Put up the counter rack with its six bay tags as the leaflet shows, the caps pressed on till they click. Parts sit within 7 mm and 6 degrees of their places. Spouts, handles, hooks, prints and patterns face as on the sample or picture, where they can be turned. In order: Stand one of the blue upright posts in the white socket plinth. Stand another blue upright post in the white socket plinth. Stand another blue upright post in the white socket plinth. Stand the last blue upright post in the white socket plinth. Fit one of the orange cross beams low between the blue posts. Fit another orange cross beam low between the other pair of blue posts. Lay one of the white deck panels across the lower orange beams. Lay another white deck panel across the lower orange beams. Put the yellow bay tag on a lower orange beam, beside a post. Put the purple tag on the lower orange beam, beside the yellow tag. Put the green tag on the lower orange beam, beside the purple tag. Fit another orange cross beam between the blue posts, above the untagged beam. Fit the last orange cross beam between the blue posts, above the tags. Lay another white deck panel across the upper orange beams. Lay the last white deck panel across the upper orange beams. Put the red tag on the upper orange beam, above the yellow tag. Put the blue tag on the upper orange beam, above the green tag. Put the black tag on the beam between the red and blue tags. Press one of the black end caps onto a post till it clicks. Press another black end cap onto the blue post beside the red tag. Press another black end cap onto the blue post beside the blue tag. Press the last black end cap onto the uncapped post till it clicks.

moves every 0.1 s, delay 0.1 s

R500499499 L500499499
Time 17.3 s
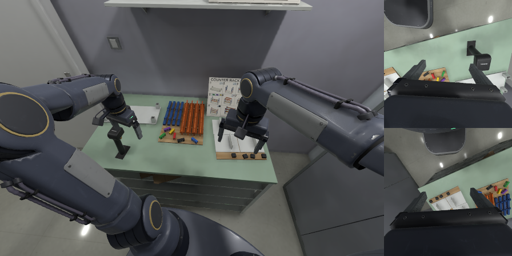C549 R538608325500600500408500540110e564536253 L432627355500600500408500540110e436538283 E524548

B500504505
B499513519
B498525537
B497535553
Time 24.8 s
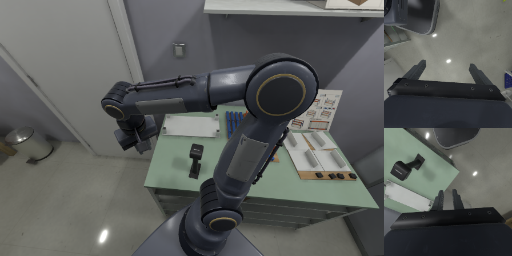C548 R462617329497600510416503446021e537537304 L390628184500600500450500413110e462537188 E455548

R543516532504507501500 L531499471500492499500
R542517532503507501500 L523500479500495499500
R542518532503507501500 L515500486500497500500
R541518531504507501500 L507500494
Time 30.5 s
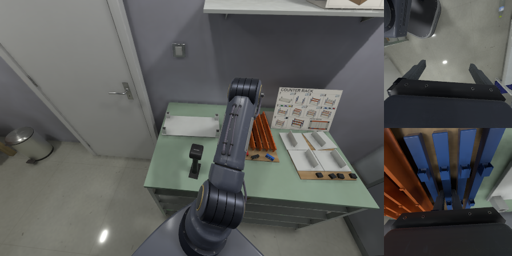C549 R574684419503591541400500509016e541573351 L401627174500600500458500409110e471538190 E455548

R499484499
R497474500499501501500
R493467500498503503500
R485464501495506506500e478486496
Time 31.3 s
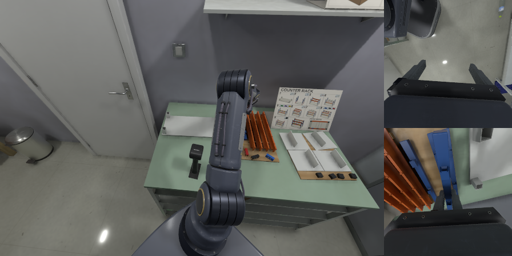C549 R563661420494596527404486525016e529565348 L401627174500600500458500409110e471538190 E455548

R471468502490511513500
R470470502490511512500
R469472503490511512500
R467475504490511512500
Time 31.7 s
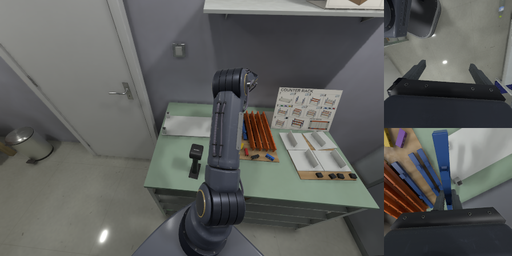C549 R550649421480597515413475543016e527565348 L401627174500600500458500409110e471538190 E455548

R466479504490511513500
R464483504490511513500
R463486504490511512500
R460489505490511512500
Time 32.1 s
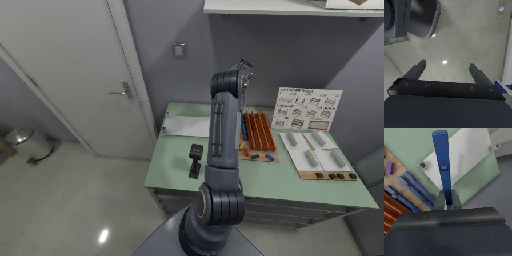C549 R535641423464593505427469561016e526568351 L401627174500600500458500409110e471538190 E455548

R459493506490511512500
R458496506490511513500
R457497506490511513500
R457497506491511512500
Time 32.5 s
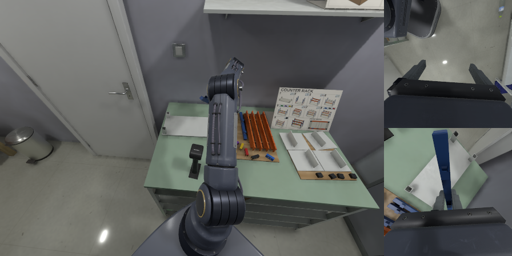C549 R518640426449586498444468576016e524573354 L401627174500600500458500409110e471538190 E455548

R456496507490511512500
R457496507490511512500
R458497507490511513500
R457496507491511513500e490510505
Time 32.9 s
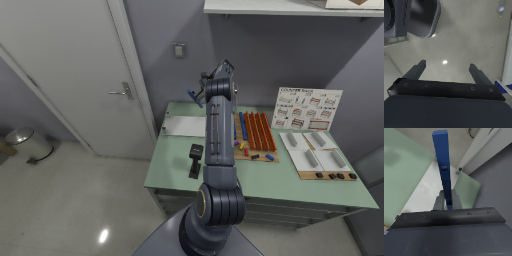C549 R499639429434575495462472588016e522578357 L401627174500600500458500409110e471538190 E455548

R457496507490512512500
R457496507490511512500
R458495508491511512500
R458496508490511513500
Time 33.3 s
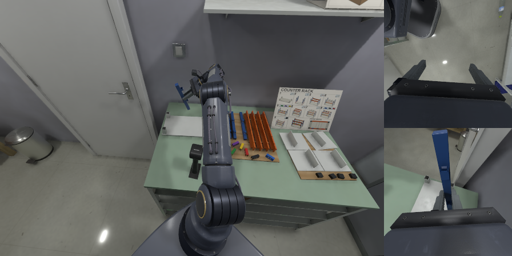C549 R481638433421562497482481596016e518582359 L401627174500600500458500409110e471538190 E455548

R458496507490511513500
R459496508490511512500
R461496508491511511500
R469501506493509509500
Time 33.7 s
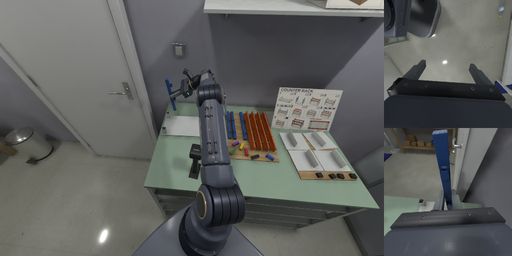C549 R464637437412547503500494600016e514585360 L401627174500600500458500409110e471538190 E455548

R478506503495506507500
R489509501497503504500
R497510500
R501505500
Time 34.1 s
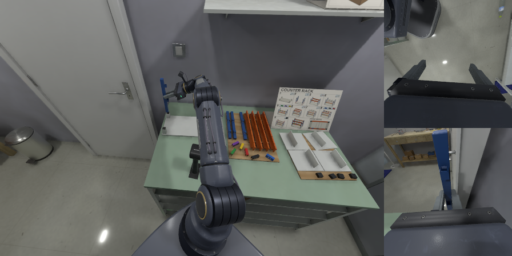C549 R458641438409541505506500600016e513589361 L401627174500600500458500409110e471538190 E455548

hold
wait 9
R501499498
R501500498500501501500
R501500499
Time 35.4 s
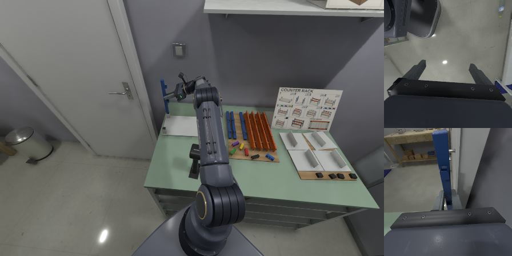C549 R458642438409541505506500600016e513588362 L401627174500600500458500409110e471538190 E455548

R501500499
hold
hold
R500499499
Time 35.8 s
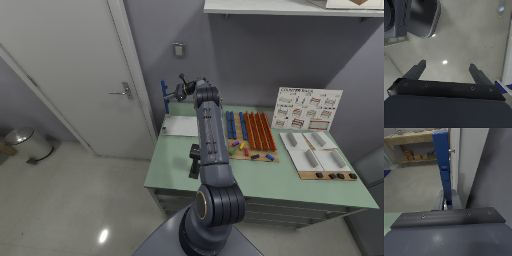C549 R458642438409541506506500600016e513589362 L401627174500600500458500409110e471538190 E455548

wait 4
R500500499
R500503499
R500508499
R501511499
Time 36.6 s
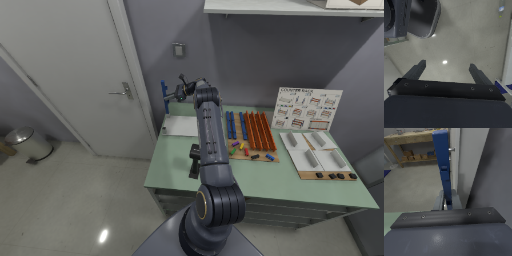C549 R458645438409541506507499600017e513590362 L401627174500600500458500409110e471538190 E455548

R501514498500500500500
R500515498
R500514499
R500512499
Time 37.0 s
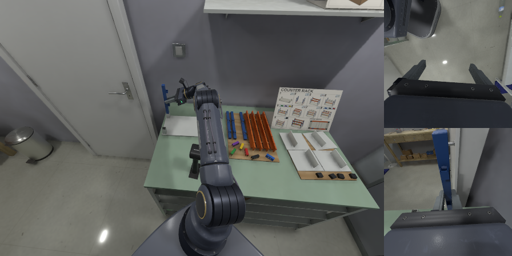C549 R458651438409541506507499600016e513593363 L401627174500600500458500409110e471538190 E455548

R500508499
R500505498
R500501498
hold
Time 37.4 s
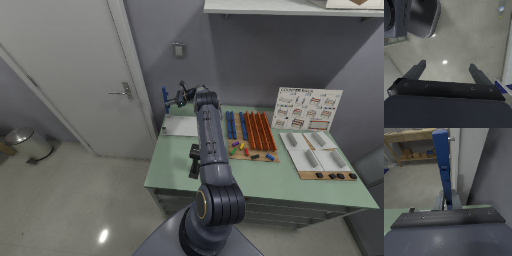C549 R458653438409540507507499600016e513595364 L401627174500600500458500409110e471538190 E455548

hold
hold
hold
R500501498500499500521
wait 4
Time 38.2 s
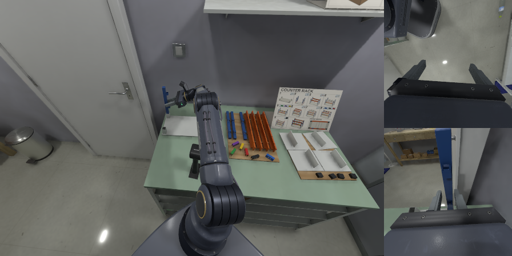C549 R458654438409541506506499600037e513596364 L401627174500600500458500409110e471538190 E455548

hold
R503497499
R507496499
R515493499
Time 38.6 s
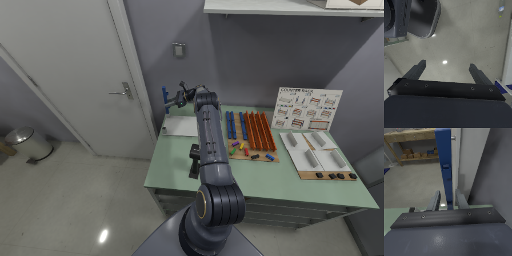C549 R459654438409540506506499600037e514595364 L401627174500600500458500409110e471538190 E455548

R523489498500501500500e507490498
R529489496499503499500
R532491495498505498500
R534497495497509498500
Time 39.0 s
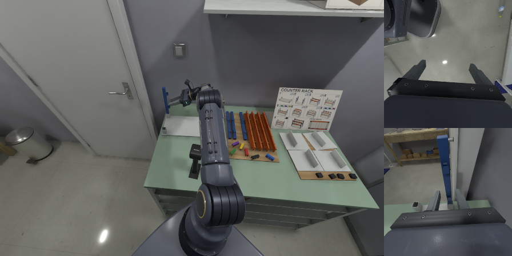C549 R469650437409541508509500600037e518590362 L401628174500600500458500409110e471538190 E455548

R536502494496513497500
R536505493495516496489
R537506493495517495500
R538507493495518495500
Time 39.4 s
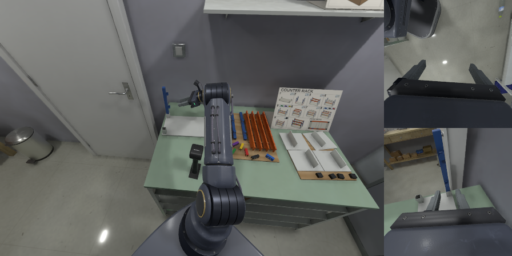C549 R484652435414546523528505596037e522578357 L401628174500600500458500409110e471538190 E455548

R538508492495518495500
R537508492495518496500
R538508492495518496500e503484489
R538508492495517495500
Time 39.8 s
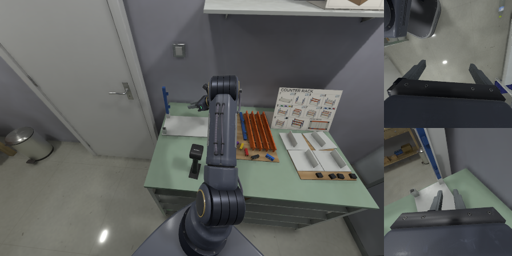C549 R500655432426554541553509584026e525570353 L401628174500600500458500409110e471538190 E455548

R537507492494517495500
R538507492494518495500
R538508492495518495500
R539508492495518496500
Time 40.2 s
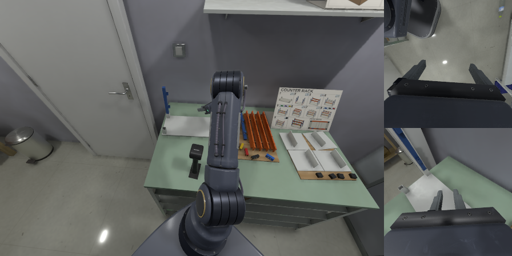C549 R516659429442562553574511567026e527565349 L401627174500600500458500409110e471538190 E455548

R539507491495518496500
R539507491495518495500
R537507491495517495500
R538508491494517495500
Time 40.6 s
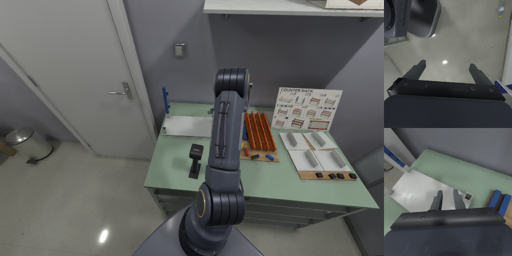C549 R534663425464570561590510542026e528562346 L401627174500600500458500409110e471538190 E455548

R539508490494518496500
R539507490495518496500
R539507490495518495500
R538507490495518495500e495502502
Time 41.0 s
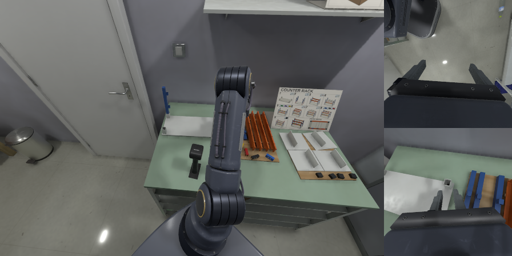C549 R549666422482576562598507519026e529561345 L401627174500600500458500409110e471538190 E455548

R538508489495517495500
R534509491495515496500
R525512495496512497500
R516513498498508498500
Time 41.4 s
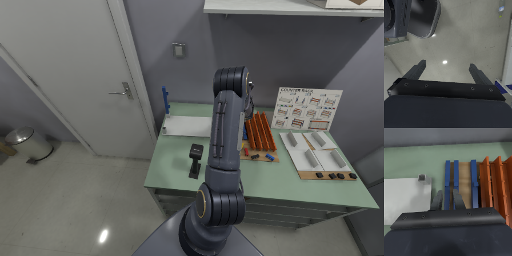C548 R565670418503581558600501494026e527564347 L401627174500600500458500409110e471538190 E455548

R507511501
R502507501
hold
R499500500
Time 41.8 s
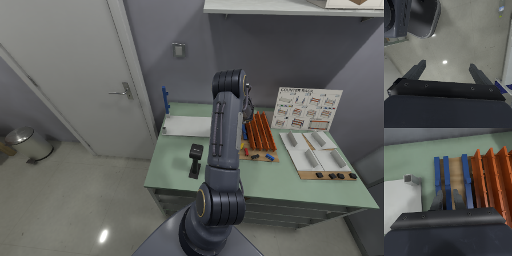C549 R567674418505582557600500491026e528566349 L401627174500600500458500409110e471538190 E455548

hold
hold
R500499499
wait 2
R501502502
R502506504
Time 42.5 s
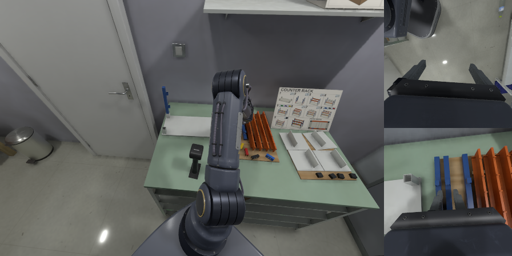C549 R567674419505582557600500491026e527567350 L401627174500600500458500409110e471538190 E455548

R502511507
R502514510
R501515511
R501514510
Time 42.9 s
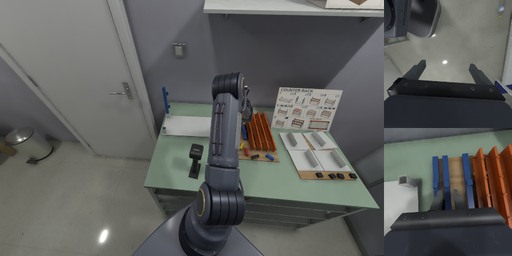C549 R567679422505582557600500491026e528573354 L401627174500600500458500409110e471538190 E455548

R501510506
R500505504500500500474
R499501502
R498500500
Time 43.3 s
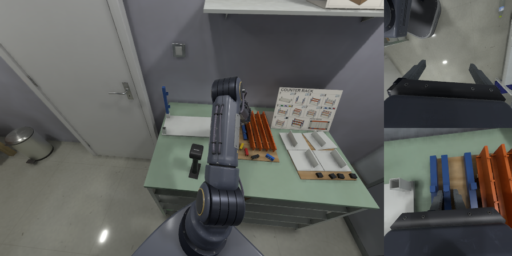C549 R568683425505582557600500491025e528576356 L401627174500600500458500409110e471538190 E455548

hold
hold
hold
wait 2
R499492500
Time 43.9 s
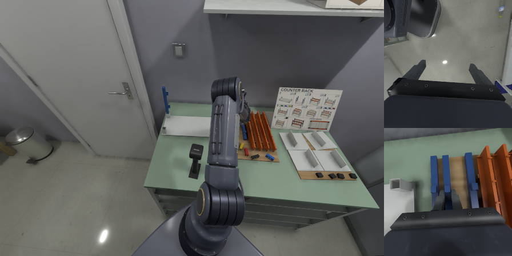C549 R567683425505582557600500491016e528576356 L401627174500600500458500409110e471538190 E455548

R499485500
R499475499499499498500
R498470497497497497500
R495472496494494495500
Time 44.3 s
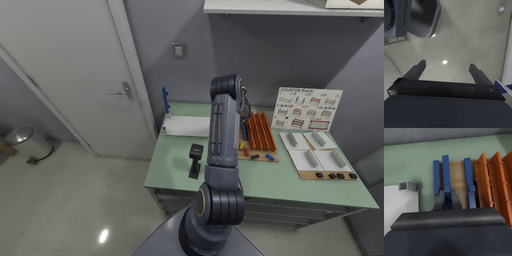C549 R566675425505583556600498493016e526570352 L401627174500600500458500409110e471538190 E455548

R494478495491491492500
R492482494489490490500
R492483493488489489500
R492483493488489489500
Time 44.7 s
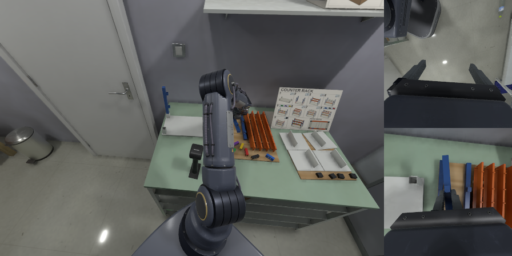C549 R563666422511590542598483511016e515568351 L401627174500600500458500409110e471538190 E455548

R492484494488489490500
R492484494488489490500
R492483493488488489500
R492483493488488489500e476505499
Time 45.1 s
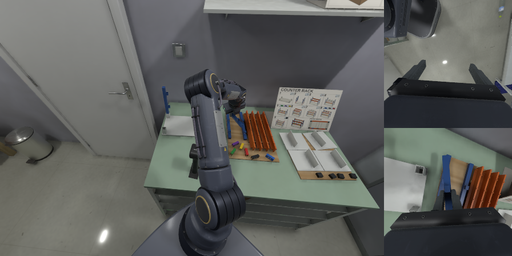C549 R560659420519594528591472531016e505568350 L401627174500600500458500409110e471538190 E455548

R493483494488489490500
R493483494488489490500
R493483494488489490500
R492482494488489489500
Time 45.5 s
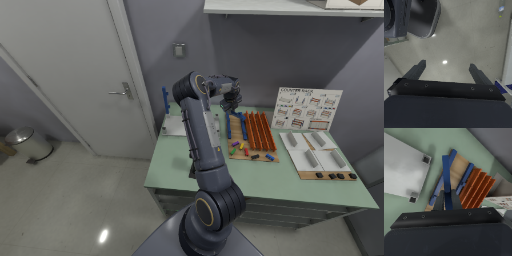C549 R557654418528594517581467548016e497570349 L401627174500600500458500409110e471538190 E455548

R493482495488489489500
R493484496488489490500
R493486498488489490500
R492487500488489490500
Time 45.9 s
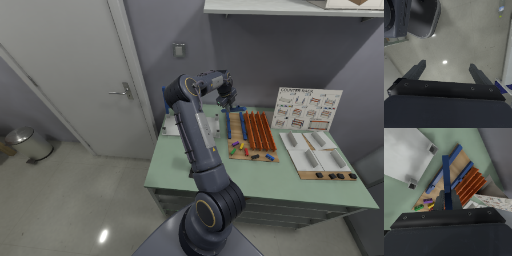C549 R554647416541591506567466566016e491573349 L401627174500600500458500409110e471538190 E455548

R491489503488488489500
R492491505488488489500
R492493507488489490500
R492494510488489490500
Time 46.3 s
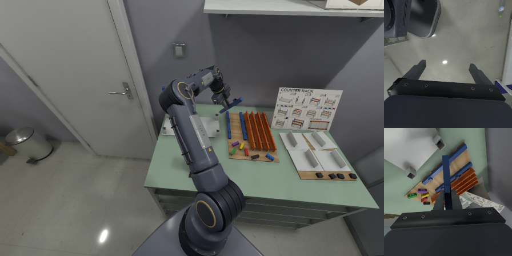C549 R550643419554584498549470582016e487578350 L401627174500600500458500409110e471538190 E455548

R491496512488489489500
R491497513488489489500
R491497513488489490500
R490497514488488490500
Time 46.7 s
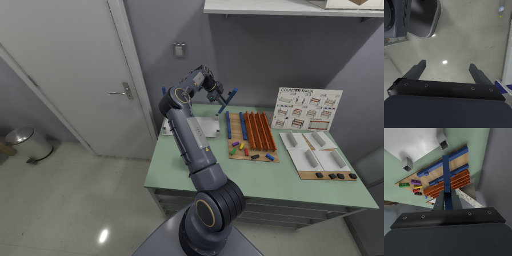C549 R546642425568573494528482594016e485588354 L401627174500600500458500409110e471538190 E455548

R490497514489488490500
R490497514488488490500
R491498513488489490500
R493502511491492492500
